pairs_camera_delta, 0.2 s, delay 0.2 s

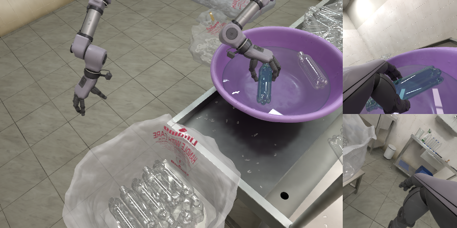R -340 -41 1119, 11 60 79, -75 57 -33, 96, tips 15 -12 123, 26 105 124, 5 106 125, -16 106 122, -40 102 103. L 372 -144 1021, 32 79 52, -87 3 50, 49, tips 15 -14 124, 23 -78 125, 5 -77 125, -13 -76 122, -34 -73 110. Camera 936, -11 -60 -79

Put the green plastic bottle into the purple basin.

R: position x=+0 y=+0 z=+0 | L: position x=+10 y=+15 z=+26 rotation rx=+0.1 ry=-0.1 rz=+0.1 grip=-15 thumb thumb_x=+0 thumb_y=-7 thumb_z=-1 index index_x=+0 index_y=+3 index_z=+0 middle middle_x=+0 middle_y=+2 middle_z=+0 ring ring_x=+0 ring_y=+2 ring_z=+0 little little_x=+0 little_y=+0 little_z=+0
